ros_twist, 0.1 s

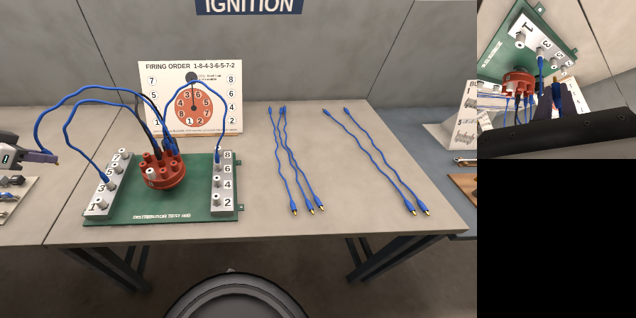R 644 477 231, 55 -31 -78, 47 88 -2, 15. Base. Head -2 47. Camera 249 -2 633, 68 -2 -73, -3 -100 0

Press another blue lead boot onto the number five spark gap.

twist: {linear: {x: 0.162, y: -0.073, z: -0.151}, angular: {x: -0.04, y: -0.04, z: -0.96}}
gripper: {position: 0.000}
cmd_vel: {linear: {x: 0.000, y: 0.000}, angular: {z: 0.00}}
head: {pan: 0.00, tilt: 0.00}
